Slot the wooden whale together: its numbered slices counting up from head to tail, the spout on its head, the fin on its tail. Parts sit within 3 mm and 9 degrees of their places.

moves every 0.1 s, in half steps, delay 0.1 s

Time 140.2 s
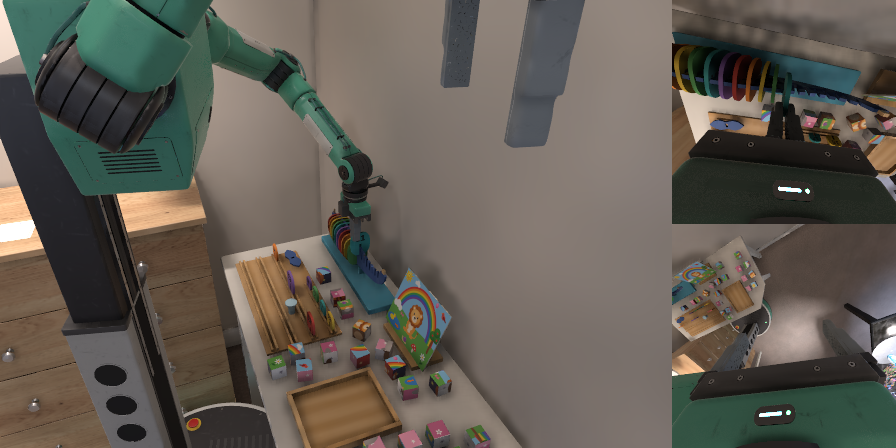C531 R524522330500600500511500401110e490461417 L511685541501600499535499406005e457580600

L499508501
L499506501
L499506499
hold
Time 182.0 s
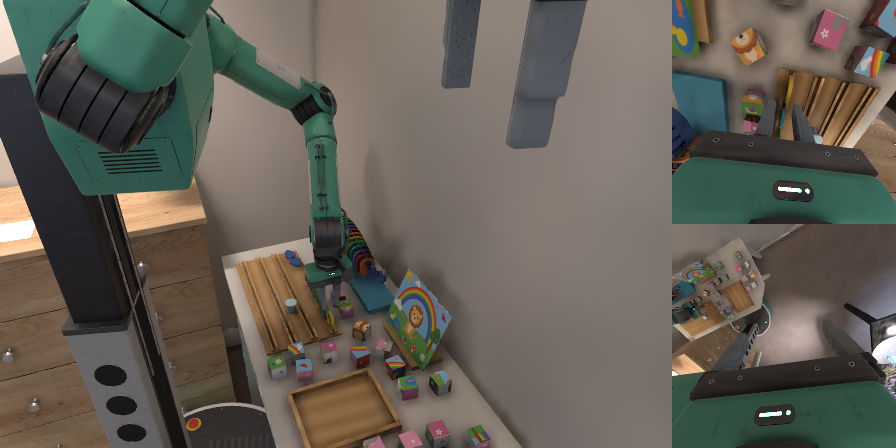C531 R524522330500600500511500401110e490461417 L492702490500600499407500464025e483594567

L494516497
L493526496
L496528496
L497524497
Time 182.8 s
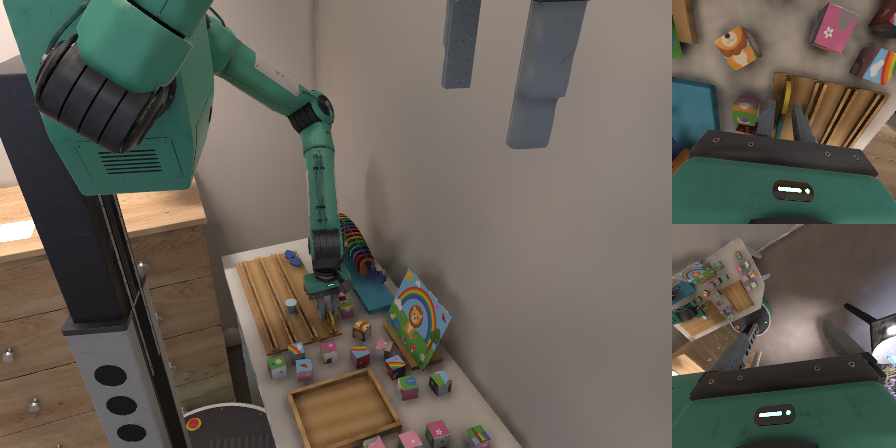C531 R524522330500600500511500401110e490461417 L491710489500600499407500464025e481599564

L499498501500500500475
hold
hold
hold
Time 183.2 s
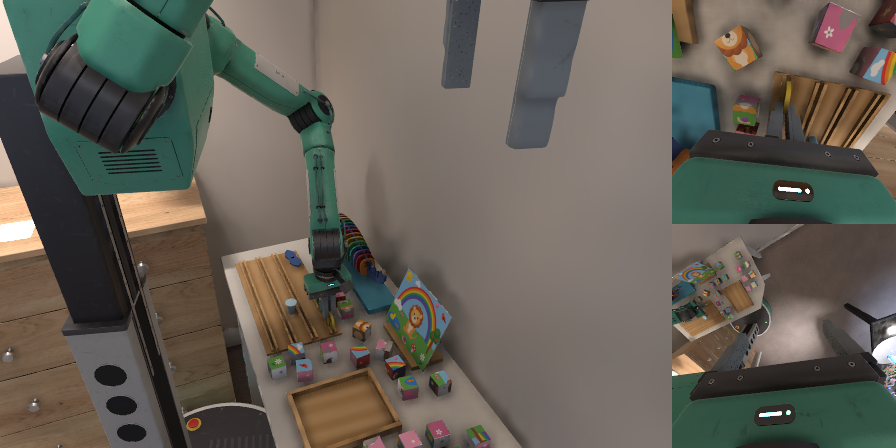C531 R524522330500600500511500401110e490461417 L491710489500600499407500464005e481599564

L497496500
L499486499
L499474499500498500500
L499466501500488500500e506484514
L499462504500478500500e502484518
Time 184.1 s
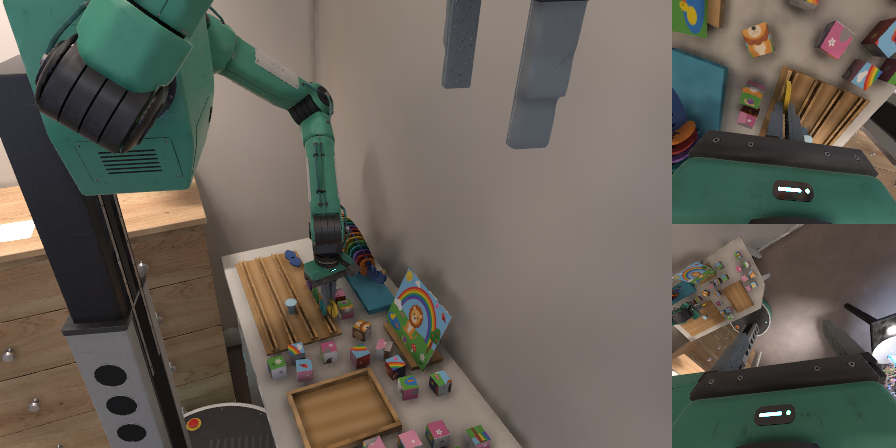C531 R524522330500600500511500401110e490461417 L493698490500600499416500445005e480595570

L514460522500462500500
L517462525500462500500
L519464527500464500500
L520466531500464500500e490480527
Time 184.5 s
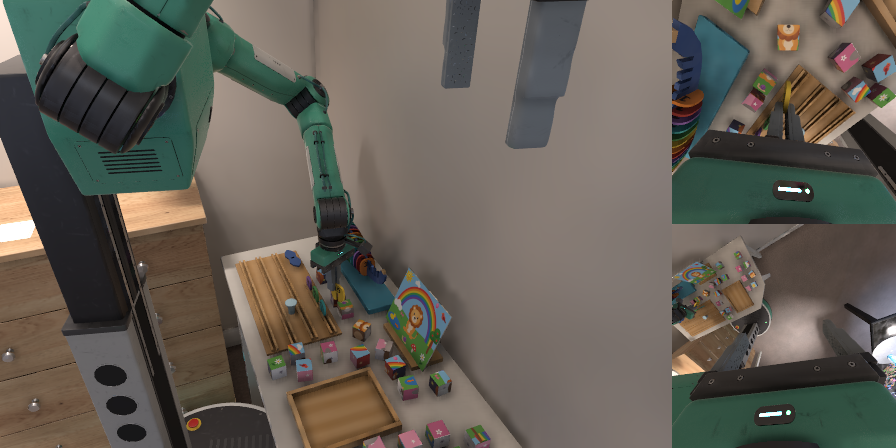C531 R524522330500600500511500401110e490461417 L496690495500600499435499424005e477592576

L522470532500464500500e490480527
L523472534500462500500e489484526
L523474534500462500500e486486526
L523476534500462500500
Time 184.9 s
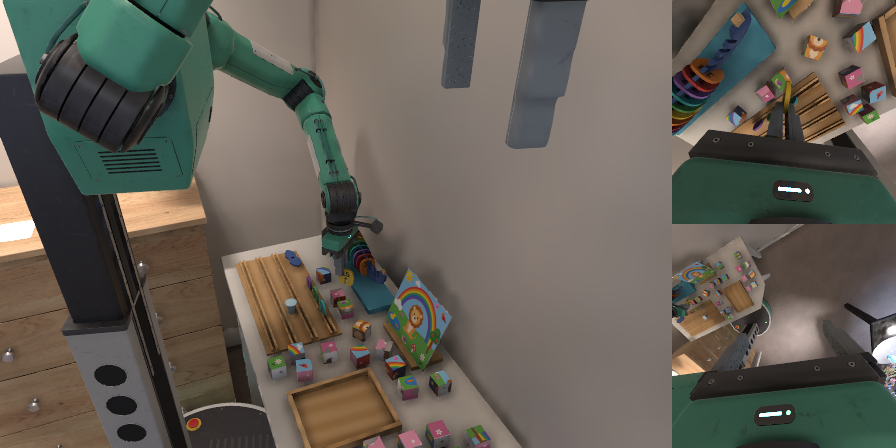C531 R524523330500600500511500401110e490461417 L501684501500600499457499410005e475588582

L524480535500462500500
L526482537501464499500
L524484538501464499500
L527486538500462500500
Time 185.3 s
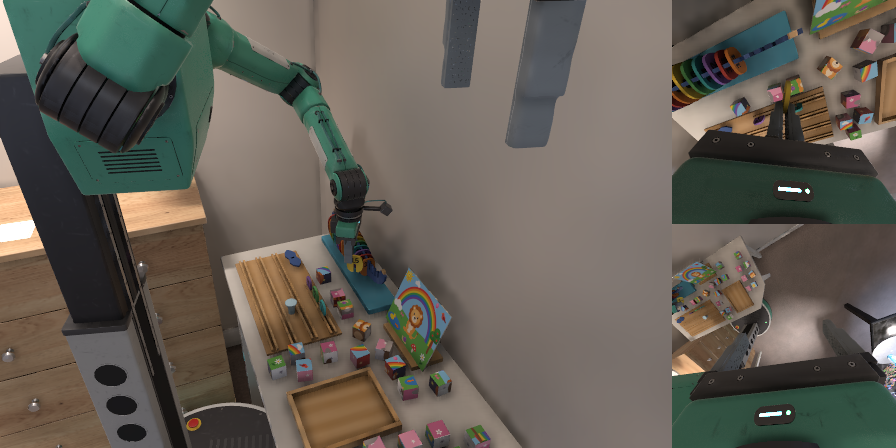C531 R524522330500600500511500401110e490461417 L506679509500600499483499401005e471586587

L527490538500462500500
L527494538500464500500
L526498539501464499500e492492511
L526504537500464500500e494494509
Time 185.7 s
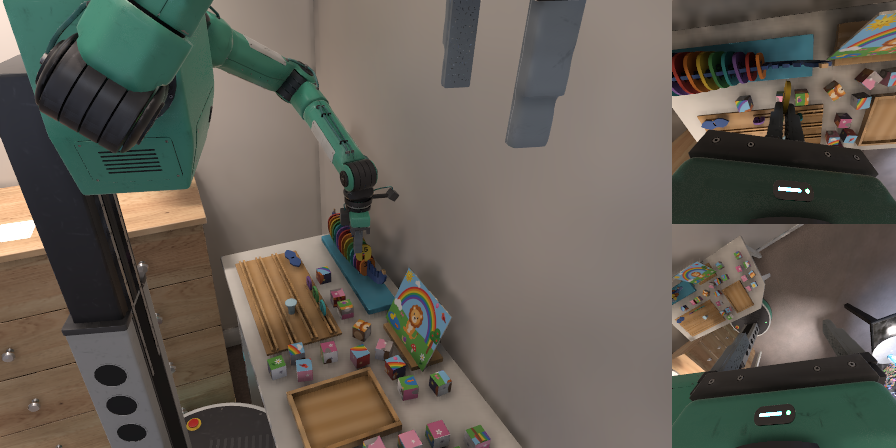C531 R524522330500600500511500401110e490461417 L512677517500600499511499401005e468585591

L520512528500468500500
L511520517500476500500
L504524507501486499500
L500524503
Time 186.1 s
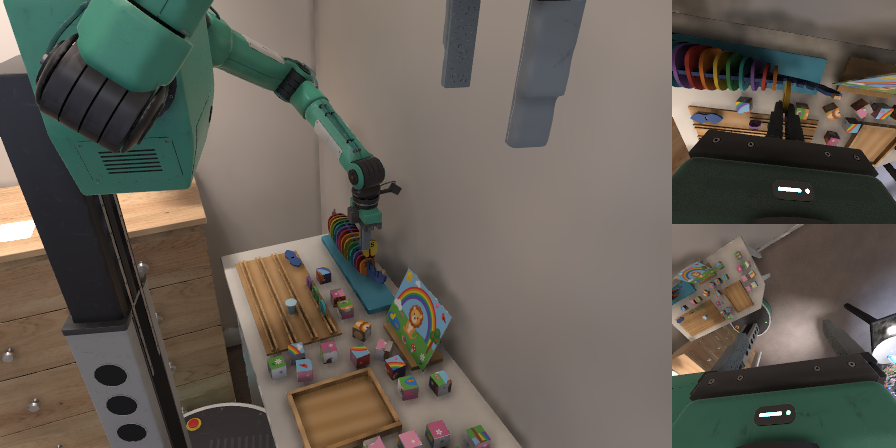C531 R524522330500600500511500401110e490461417 L517680523500600499533499406005e467585592

L497514500
hold
L499498499
hold
L499500499
L499510499
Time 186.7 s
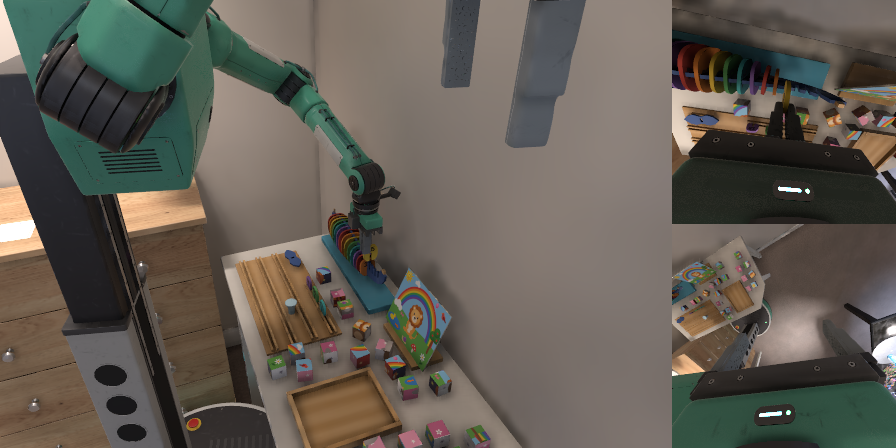C531 R524522330500600500511500401110e490461417 L517683523500600500535500406005e466587590

L499524499
L497534497
L497538497
L496532499
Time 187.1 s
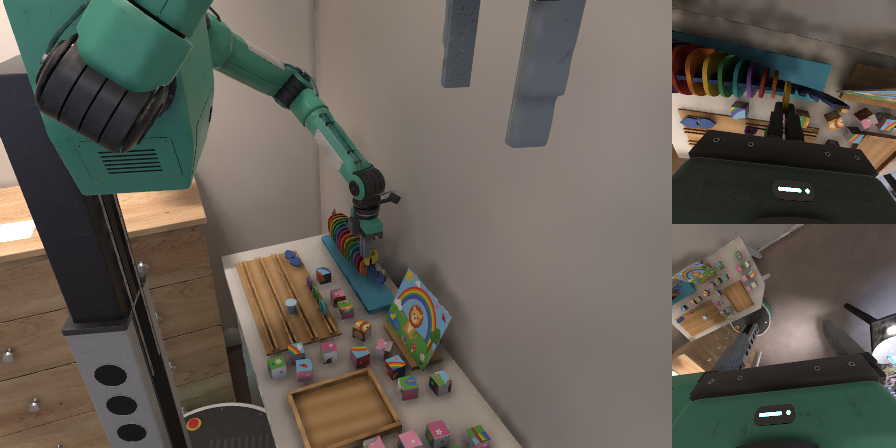C531 R524522330500600500511500401110e490461417 L517688523500600500535500406005e466589589

L496522499
L497512500
L499508501
L499506501
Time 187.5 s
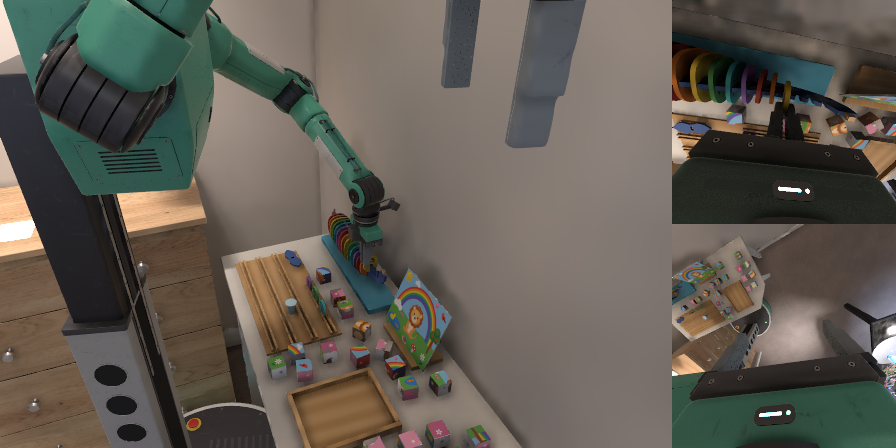C531 R524522330500600500511500401110e490461417 L517693523500600500535499406005e466591587

L499508499
hold
hold
L496506501
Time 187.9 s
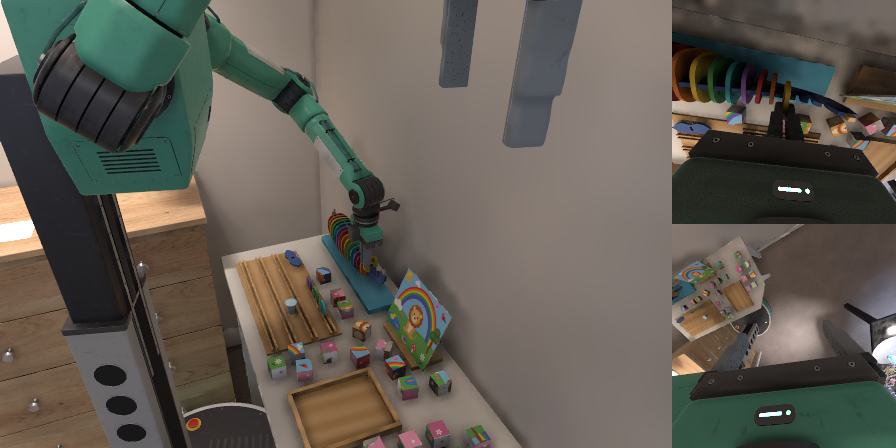C531 R524522330500600500511500401110e490461417 L517693523501600500535500406005e467591587

L494504503
L496504501
L499504501
L500504500
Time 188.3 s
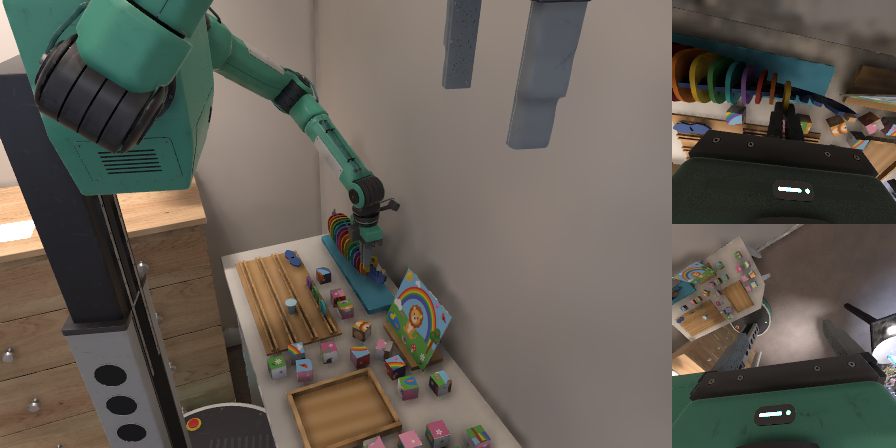C531 R524523330500600500511500401110e490461416 L517693523501600499535499406005e466591587

L500506497
L499508499
L497508500
hold
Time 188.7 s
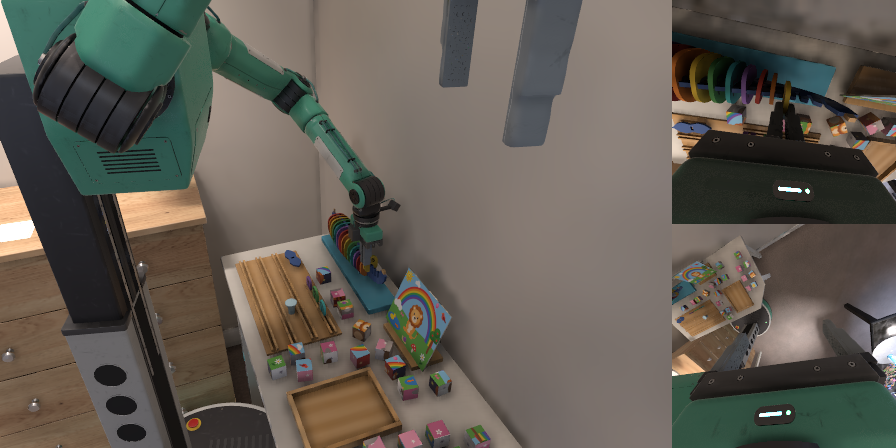C531 R524522330500600500511500401110e490461417 L517693523500600500535500406005e467591587

hold
hold
L497502500
L497496500e506494500
L497490500
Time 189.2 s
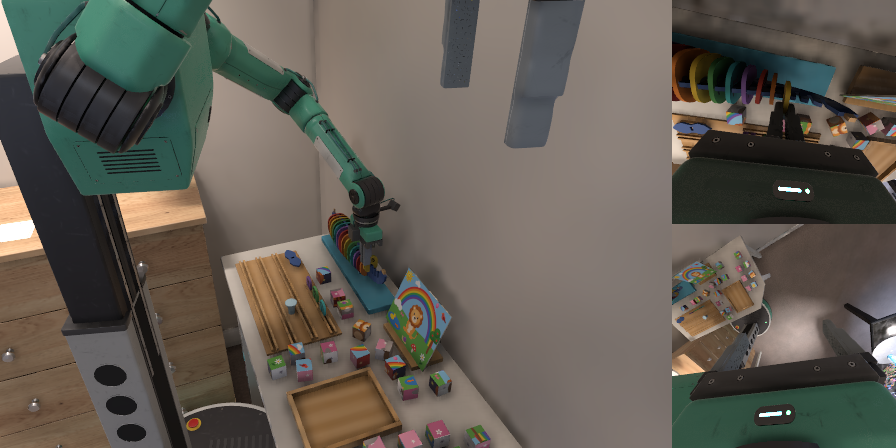C531 R524522330500600500511500401110e490461417 L517693523500600500535500406005e466591587

L497486500
L497486500
hold
hold
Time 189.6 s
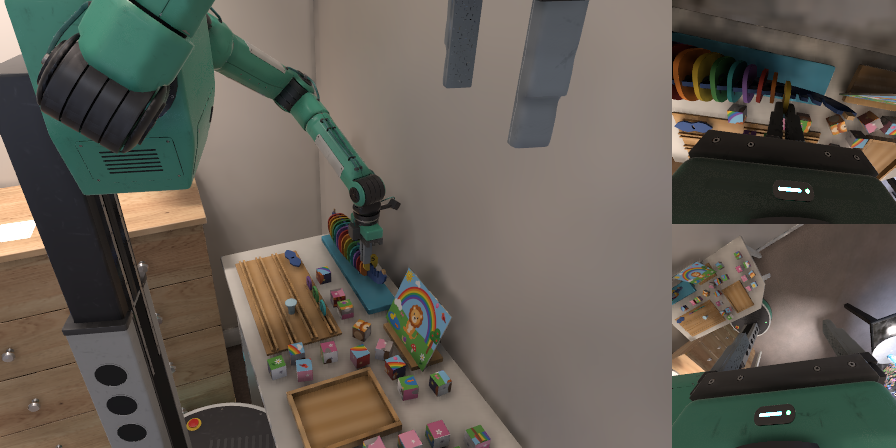C531 R524522330500600500511500401110e490461417 L517691523500600499535500406005e467590588

L499496499
hold
L499500499
L496504499
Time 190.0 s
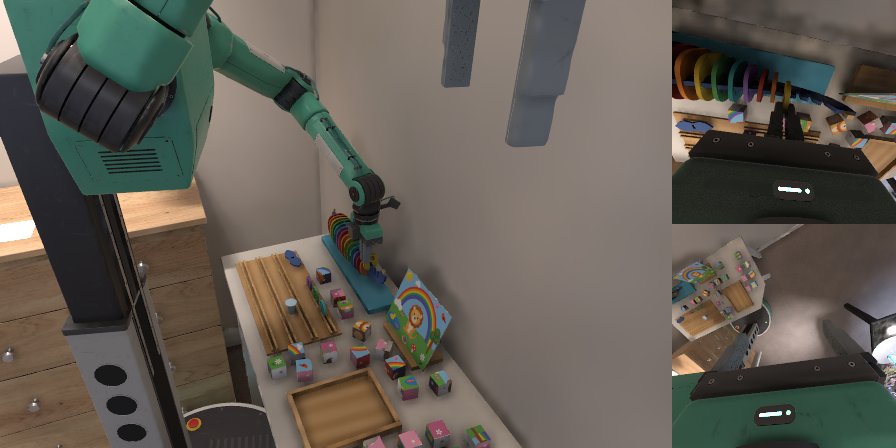C531 R524522330500600500511500401110e490461417 L517691523500600500535500406005e467590588

L496508499
L496510499
L497510500499500501500
L499508501
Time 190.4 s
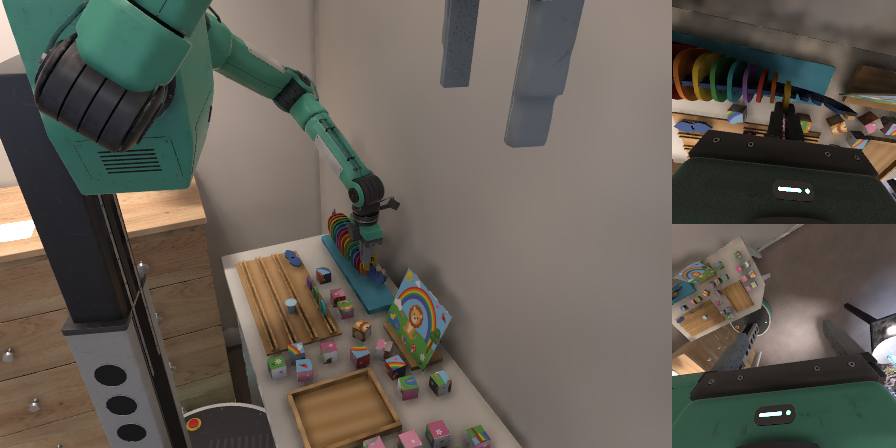C531 R524522330500600500511500401110e490461417 L517692523501600500535500406005e467590587

L500506500
L499506499
L497506497
hold
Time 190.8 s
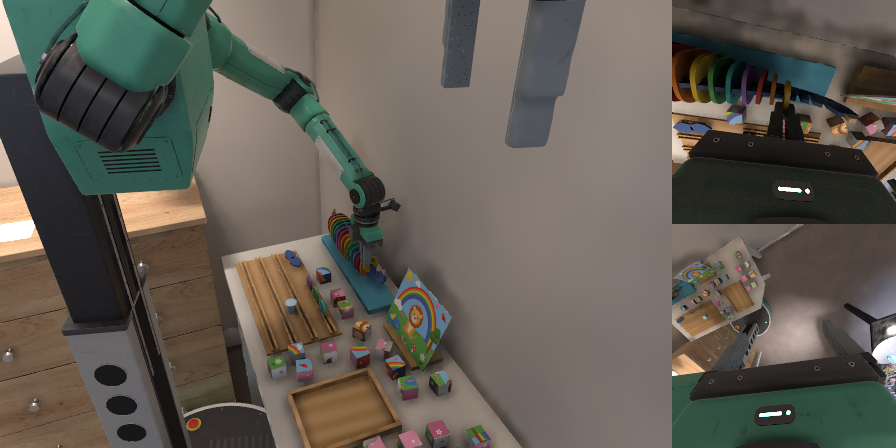C531 R524522330500600500511500401110e490461417 L517693523500600499535500406005e467591587

hold
L499510499
L497518500
L497526500
